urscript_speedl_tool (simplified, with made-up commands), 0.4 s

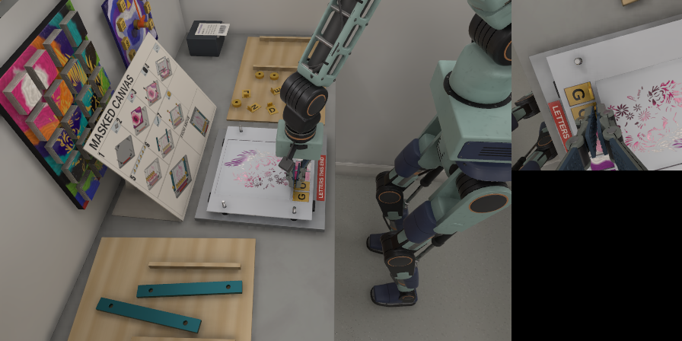R 53 733 545, -3 100 6, -99 -4 13, 3. Base. Camera 799, -5 78 62, 100 6 0

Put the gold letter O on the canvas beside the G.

speedl(in_tool([-0.003, 0.002, 0.006, 0.09, 0.10, 0.00]), a=5)
rq_move(255)
set_base([0.000, 0.000, 0.000])
